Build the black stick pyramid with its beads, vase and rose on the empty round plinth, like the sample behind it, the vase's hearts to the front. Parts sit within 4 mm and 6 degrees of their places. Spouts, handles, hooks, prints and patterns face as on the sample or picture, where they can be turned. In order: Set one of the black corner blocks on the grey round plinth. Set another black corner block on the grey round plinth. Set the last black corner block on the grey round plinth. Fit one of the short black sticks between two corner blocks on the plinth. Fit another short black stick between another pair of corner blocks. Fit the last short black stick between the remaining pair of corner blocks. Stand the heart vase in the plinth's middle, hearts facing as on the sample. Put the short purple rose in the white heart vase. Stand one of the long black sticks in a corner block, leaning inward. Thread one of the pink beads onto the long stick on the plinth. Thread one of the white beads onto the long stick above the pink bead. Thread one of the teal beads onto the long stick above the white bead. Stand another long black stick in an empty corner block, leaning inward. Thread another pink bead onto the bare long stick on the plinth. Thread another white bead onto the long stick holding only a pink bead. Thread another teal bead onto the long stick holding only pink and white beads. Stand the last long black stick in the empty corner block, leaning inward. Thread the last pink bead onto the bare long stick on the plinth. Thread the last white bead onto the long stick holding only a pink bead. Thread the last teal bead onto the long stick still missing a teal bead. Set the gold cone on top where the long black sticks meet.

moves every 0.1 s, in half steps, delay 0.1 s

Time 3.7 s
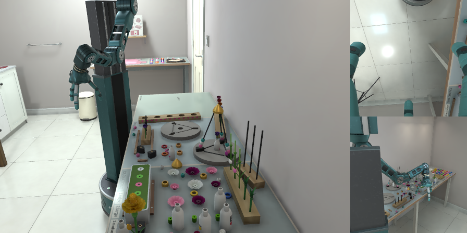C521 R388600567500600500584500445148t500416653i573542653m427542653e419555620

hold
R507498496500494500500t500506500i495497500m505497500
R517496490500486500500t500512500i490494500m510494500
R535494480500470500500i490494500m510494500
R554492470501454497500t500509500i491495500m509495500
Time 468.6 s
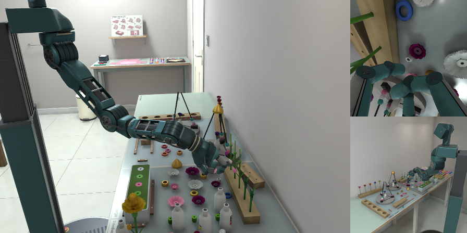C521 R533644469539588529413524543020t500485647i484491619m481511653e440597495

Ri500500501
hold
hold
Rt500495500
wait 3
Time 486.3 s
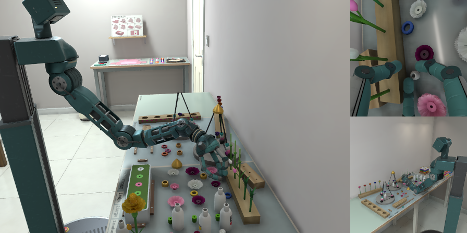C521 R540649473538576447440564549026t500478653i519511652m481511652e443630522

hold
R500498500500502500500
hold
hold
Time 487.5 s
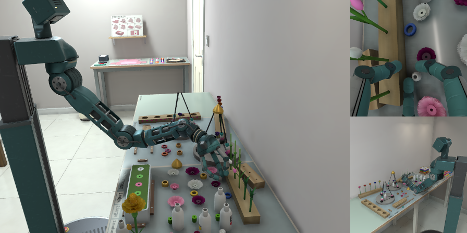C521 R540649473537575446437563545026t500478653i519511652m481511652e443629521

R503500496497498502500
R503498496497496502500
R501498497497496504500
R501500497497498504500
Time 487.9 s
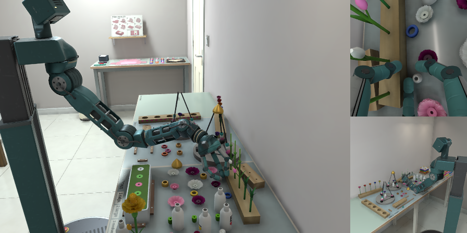C521 R541649472537575445435563542026t500478653i519511652m481511652e444629521

R503500496497498504500
R503500496497498504500
R501500497498500501500
R498500501498504501500
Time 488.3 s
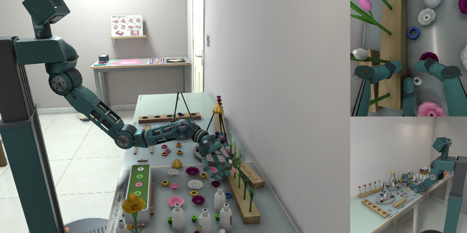C521 R541649471536575444432562539026t500478653i519511652m481511652e444628520

R497500502498506501500
hold
R498500501500504500500
R498498501500506500500
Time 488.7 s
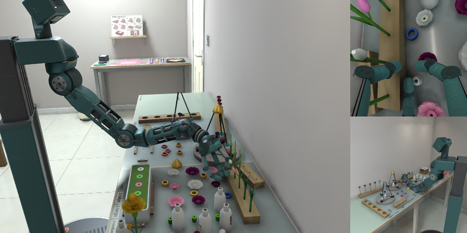C521 R541649471534574442433562541026t500478653i519511652m481511652e445628521

R498498501498506501500
R498500501497506499500
R498500501497506499500
R497500502500506500500
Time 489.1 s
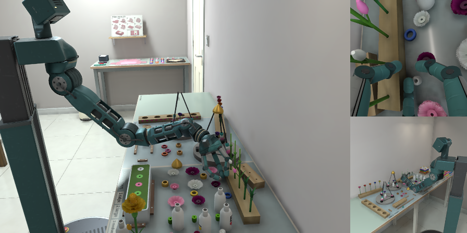C521 R540649471531574440435562543026t500478653i519511652m481511652e446627522

R497498502500506500500
R497500499498504501500
R497500499498504501500
R498500501500506500500
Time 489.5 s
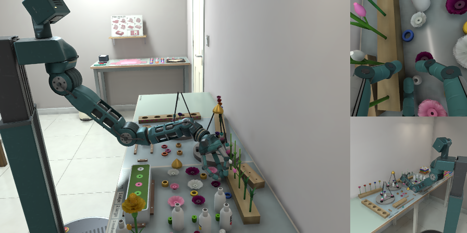C521 R540648471529573438436563545026t500478653i519511652m481511652e447626522

R498500501500506500500
R498500501498506501500
R497500499498506501500
R498498501500504500500
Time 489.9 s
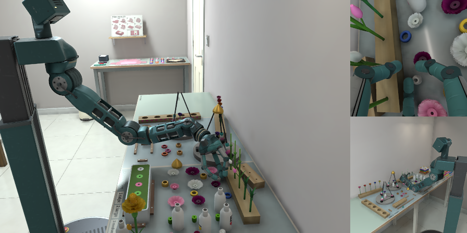C521 R539649471526573437438563547026t500478653i519511652m481511652e448625523

R498500501500504500500
R498500501500506500500
R496500500500506500500
R498500501500506500500
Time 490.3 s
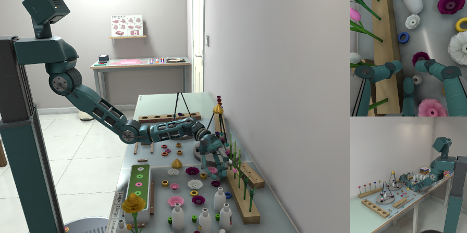C521 R538649471523573436440563550026t500478653i519511652m481511652e449624524

R498500501501506502500
R497498499501506502500
R497500499503504501500
R496500500503504501500
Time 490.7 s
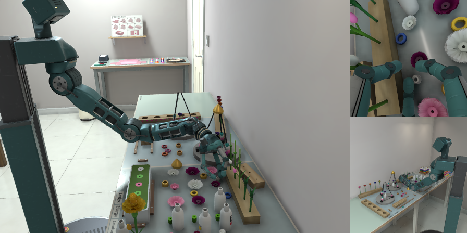C521 R538648471520573435442562553026t500478653i519511652m481511652e451622524

R496500500503504501500
R497500499503504501500
R497500499503504501500
R497500499503504501500
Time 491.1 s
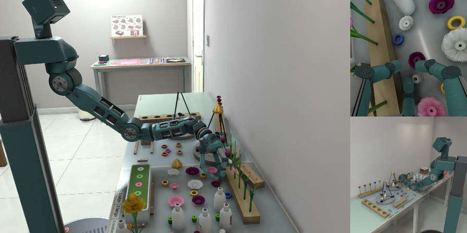C521 R537649471518575436443561556026t500478653i519511652m481511652e451622524

R497500499504504500500
R497498499504504500500
R497498499504504500500
R497500499504504503500
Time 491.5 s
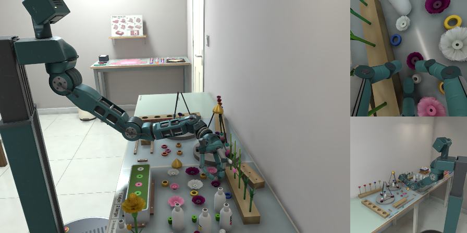C521 R536649471516577438445559559026t500478653i519511652m481511652e452621524

R497502499504504503500
R497500499504504500500
R497500499504504500500
R497500499504504500500
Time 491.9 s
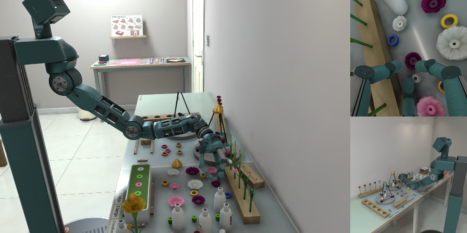C521 R536649471513579440446557562026t500478653i519511652m481511652e453619523

R497500499504504500500
hold
R497500499503504501500
R497500499504504500500
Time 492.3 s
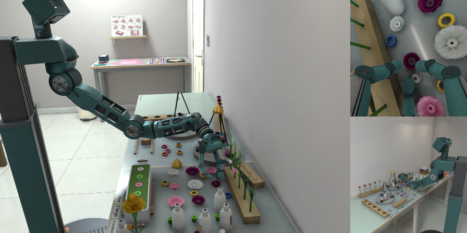C521 R535649471512580442448555565026t500478653i519511652m481511652e454618523

R497500499504504500500
R497500499504504500500
R497500499504504500500
R496500497504504500500
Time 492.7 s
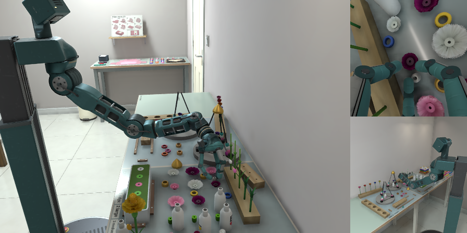C521 R535649471510582444450553569026t500478653i519511652m481511652e455617522

R496500497503504501500
R497500499503504501500
R497500499504504500500
R496500500504504500500
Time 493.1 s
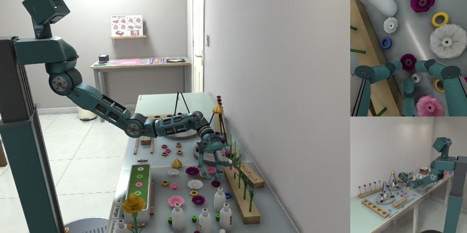C521 R534649471508584446452551572026t500478653i519511652m481511652e455616522

R496500500504504500500
hold
R497500499503504501500
R497500499504504500500
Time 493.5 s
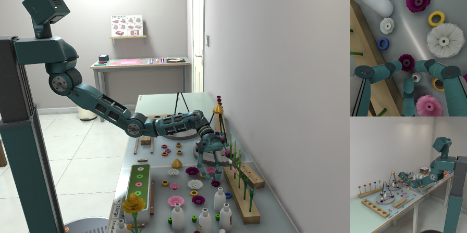C521 R533649471507585448454549574026t500478653i519511652m481511652e456616521

R497498499504504500500
R497500499504504500500
R497500499502504499500
R497500499502504499500
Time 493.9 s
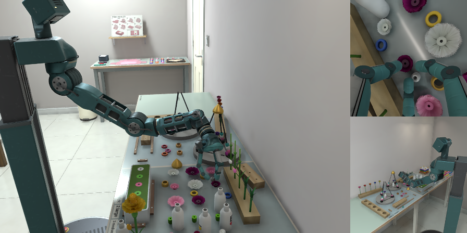C521 R532649471505587451457546577026t500478653i519511652m481511652e456614521

hold
hold
hold
R499500503
R499500503503502501500
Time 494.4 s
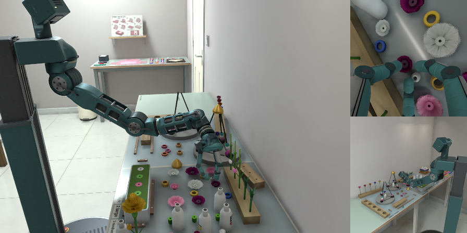C521 R532649470505587451458546578026t500478653i519511652m481511652e457614521

R501500502503504501500
R503500501502504499500
R501500502502504499500
R499500503503504501500
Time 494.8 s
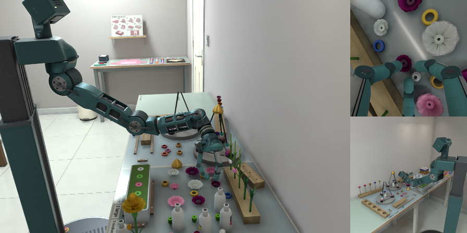C521 R532650471504588453460545580026t500478653i519511652m481511652e458613521

R499498503504504500500
R499500503503504498500
R501500502502504499500
R501500502502504499500
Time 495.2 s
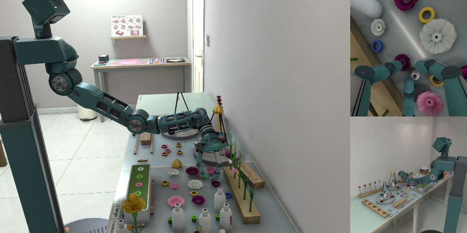C521 R532650471503589455463543582026t500478653i519511652m481511652e458611520

R499498503502504499500
R499500503502504499500
R499500503502504499500
R497500504503504501500
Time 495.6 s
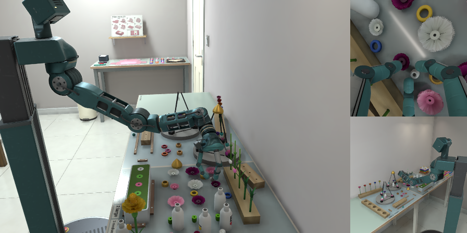C521 R532649472502590456466542584026t500478653i519511652m481511652e459610520

R497500504503504501500
R498500501503504498500
R497500499503504498500
R496500497503504498500
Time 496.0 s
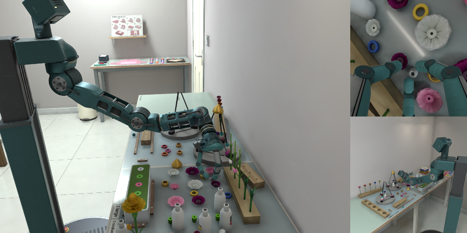C521 R532650473501591458469540586026t500478653i519511652m481511652e460609520

R497500499504504500500
R497500499504504500500
R498500497502504499500
R496500497502504499500
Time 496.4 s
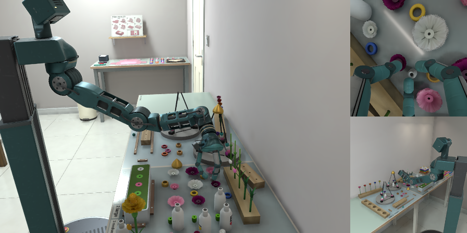C521 R531650472501592461471538588026t500478653i519511652m481511652e460608520

R496500497504504500500
R496500497504504500500
R496500497503504498500
R497500499503504498500
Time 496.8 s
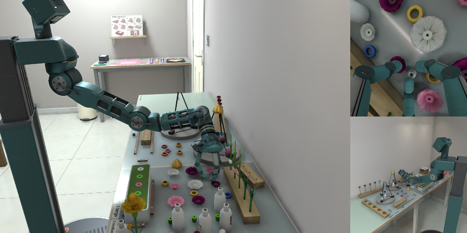C521 R530650472500593463474536590026t500478653i519511652m481511652e461607519

R497500499504504500500
R497500499503504501500
R496500497503504501500
R496500497503504498500
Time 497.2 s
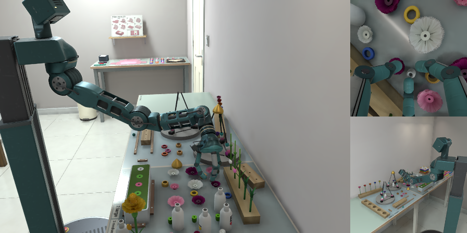C521 R530650472499594465477534591026t500478653i519511652m481511652e461606518

R497500499503504498500
R497500499504504500500
R497500499504504500500
R496500497504504500500
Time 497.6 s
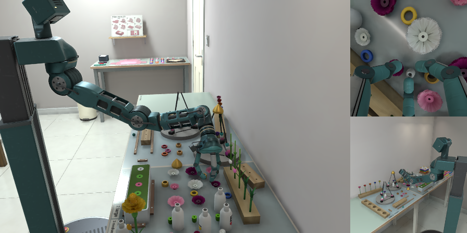C521 R529650471499595468480531593026t500478653i519511652m481511652e461606517

R496500497
R496500497503504498500
R497500499504504500500
R497500499504504500500
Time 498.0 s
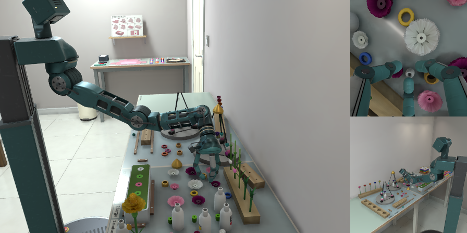C521 R528650471499596471483528594026t500478653i519511652m481511652e461605516

R497500499504504500500
R496502497
R496500497503504501500
R497500499504504500500
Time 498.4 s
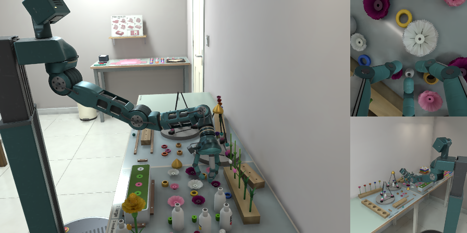C521 R528650471498596473485526595026t500478653i519511652m481511652e461604515

R497500499504504500500
R496500497503504498500
R496498497503504498500
R497500499504504500500
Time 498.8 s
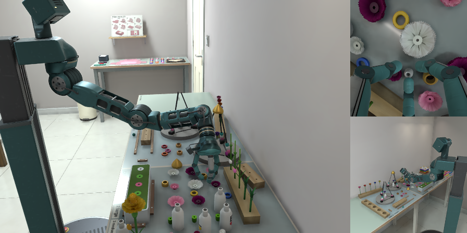C521 R527650470498597477489523597026t500478653i519511652m481511652e462604514

R497500499
R496500497504502500500
R496500497504504500500
R498500497504504500500
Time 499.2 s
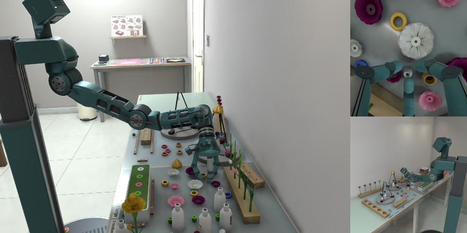C521 R526650470497598480491520598026t500478653i519511652m481511652e462603513

R497500499504504500500
R497500499504504500500
R498500501504502500500
R500500500506500499500
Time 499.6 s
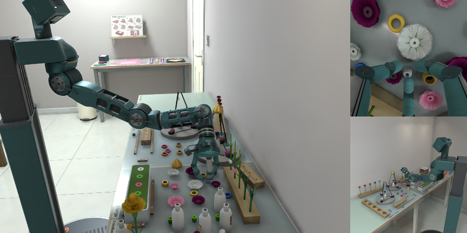C521 R526650470497599483494517598026t500478653i519511652m481511652e462602512

R501500502508498498500
R501500502508498498500
R500500500509500500500
R501500502509500500500
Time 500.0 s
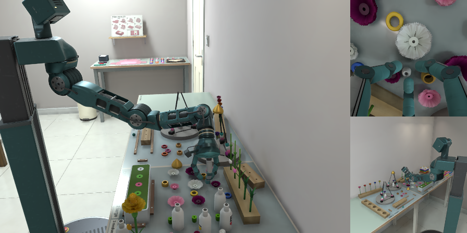C521 R526651470498599489493511599026t500478653i519511652m481511652e462602511

R501500502508500498500
R501500502508498498500
R498500501509498500500
R500498500509500500500
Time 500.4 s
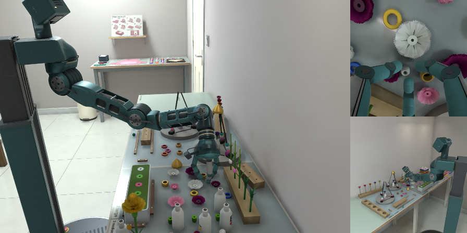C521 R526651471499600495492505600026t500478653i519511652m481511652e462601509

R501500502506500499500
R501500502504500500500
hold
R500500500502500499500
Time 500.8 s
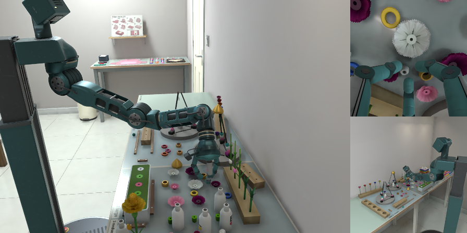C521 R526651471499600500493500600026t500478653i519511652m481511652e462599508

R500500500
hold
Rt500502500i499499500m501499500
R500502500500502500500t500505498i495497498m504498498
R502502499500504500500t500501500i499499500m501499500
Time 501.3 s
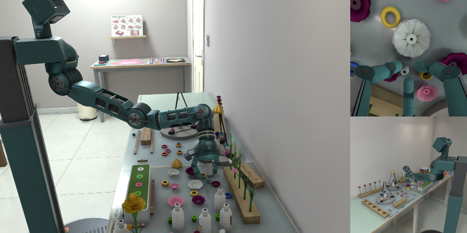C521 R526651471500600500492500600026t500479653i518511652m481511652e462599507

R503504498500506500500
R503506498500506500500
R503510498
R502512499500502500500
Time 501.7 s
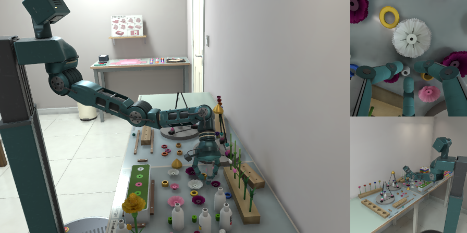C521 R527652471500600500496500600023t500480653i517510652m482510652e463597507

hold
hold
hold
Rt500504500i492495500m504498500
hold
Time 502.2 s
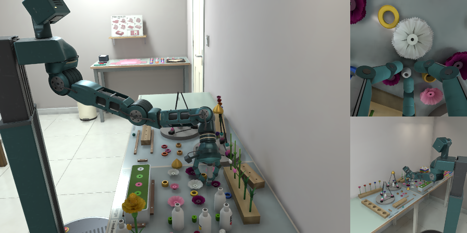C521 R527653471500600500497500600023t500480653i517510652m482510652e463596507

hold
hold
Rt500501500i497498500
Rt500502499i496498499m502499500
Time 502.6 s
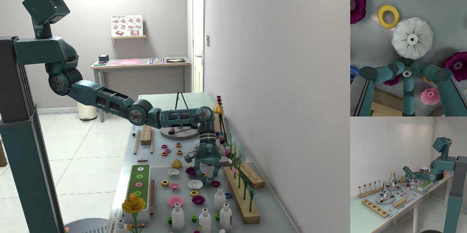C521 R527653471500600500497500600014t500483653i510506653m485509652e463596507

Rt500503499i495497499m503498501
Rt500504498i495497498m504498500
Rt500504498i495497497m505497499
Rt500505498m506497497
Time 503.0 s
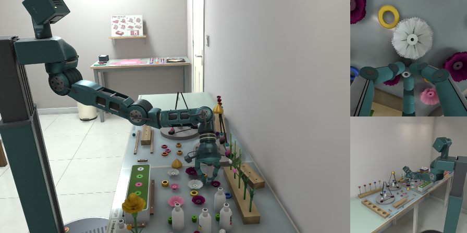C521 R527653471500600500497500600012t500484653i508505653m485509654e463596507

hold
hold
R500494500
R500486500
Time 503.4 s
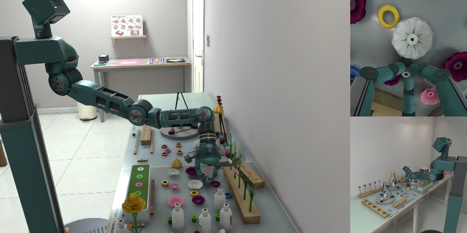C521 R527653471500600500497500600011t500484652i508505653m486508654e463596507

R500482500
R500482500
hold
hold
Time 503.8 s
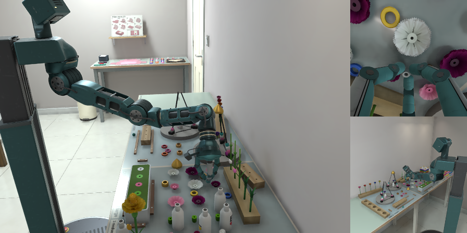C521 R527650471500600500497500600011t500484652i508505653m486508654e463596507

hold
R500498500
R500490500e498494501
R500482500e498484501
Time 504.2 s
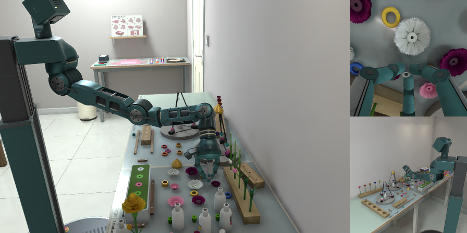C521 R527649471500600500497500600011t500484652i508505653m486508654e463595507

R498474501e498474501
R498466501e498466501
R500458500e500462500
R500454500e501462502
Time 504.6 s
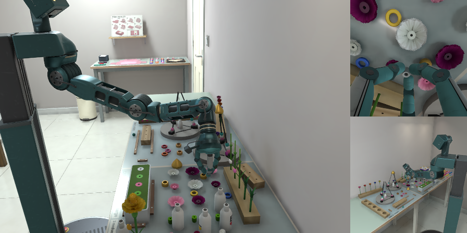C521 R527642471500600500497500600011t500484652i508505653m486508654e463590507

R500456500e500462500
R500460500e500462500
R500466500e498464501
R500464500e498464501
